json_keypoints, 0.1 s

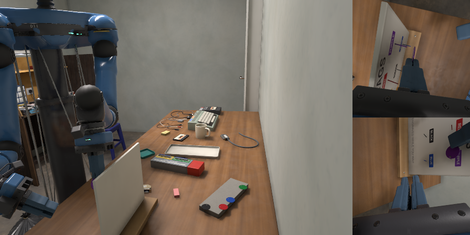R 580 -220 139, 41 71 -58, 38 44 81, 9. L 606 -93 193, 27 -13 -96, -80 -59 -14, 0. Camera 1209 -304 521, -74 62 -27, 65 76 -5
{"right": {"points": [530.5, -305.0, 208.1, 574.2, -226.4, 127.3, 585.1, -213.7, 150.7]}, "left": {"points": [574.0, -77.6, 307.2, 597.8, -99.1, 191.1, 613.9, -87.2, 194.0]}}

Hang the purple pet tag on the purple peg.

{"right": {"points": [530.7, -304.9, 208.0, 574.2, -226.4, 127.0, 585.4, -213.5, 150.8]}, "left": {"points": [579.2, -74.6, 306.8, 603.2, -95.8, 190.7, 619.1, -83.9, 193.6]}}
